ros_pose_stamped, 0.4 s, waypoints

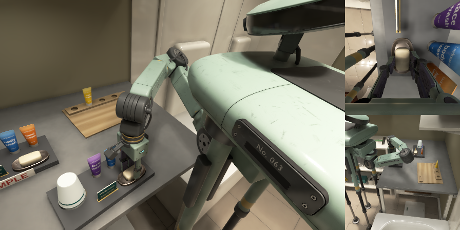R 288 266 891, 0 0 -100, 93 37 0, 35. Base. Camera -92 371 1408, 70 -41 -58, -40 -90 14
pose: {position: {x: 0.2882, y: 0.2661, z: 0.8909}, orientation: {x: 0.559, y: 0.829, z: 0.000, w: 0.000}}
gripper: {position: 0.0354}
base: {forward: 0.0000, left: 0.0000, turn_left: 0.000}

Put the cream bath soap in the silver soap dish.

pose: {position: {x: 0.2881, y: 0.2662, z: 0.8917}, orientation: {x: 0.559, y: 0.829, z: 0.001, w: 0.000}}
gripper: {position: 0.0481}
base: {forward: -0.0001, left: -0.0002, turn_left: 0.000}
